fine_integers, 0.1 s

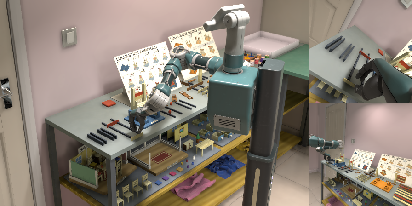R 475 -35 46, 8 -3 -100, 93 -36 9, 14, tips 15 33 124, 23 61 126, 6 61 125, -10 40 66, -21 39 60. Base. Camera -282 1581 1037, 35 -83 -43, -92 -39 1
47501,-3469,4608,25275,17392,762,1367,1470,3262,12411,2332,6122,12578,635,6136,12513,-1003,3999,6620,-2118,3905,5964,0,0,0

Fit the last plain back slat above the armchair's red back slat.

47464,-3506,4066,25275,17395,756,1381,1467,3231,12413,2330,6128,12577,633,6141,12510,-1009,4008,6554,-2091,3895,5972,0,-9,0
